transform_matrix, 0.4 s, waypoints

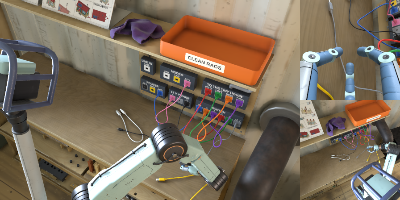R 465 -162 89, 48 71 -51, 87 -30 40, 32, tips 0 -24 146, 21 12 147, -21 12 147. Base. Camera -349 -456 1298, 61 37 -70, 52 -85 0
matrix: -0.132 0.868 0.479 0.465 0.633 -0.298 0.715 -0.162 0.763 0.398 -0.510 0.089; gripper: 0.032; thumb: 0.000 -0.024 0.146; index: 0.021 0.012 0.147; middle: -0.021 0.012 0.147
base: 0.000 0.000 0.000

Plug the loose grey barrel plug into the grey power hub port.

matrix: -0.392 0.906 0.160 0.462 0.537 0.085 0.839 -0.118 0.747 0.415 -0.520 0.089; gripper: 0.033; thumb: 0.000 -0.025 0.146; index: 0.021 0.013 0.147; middle: -0.022 0.012 0.146
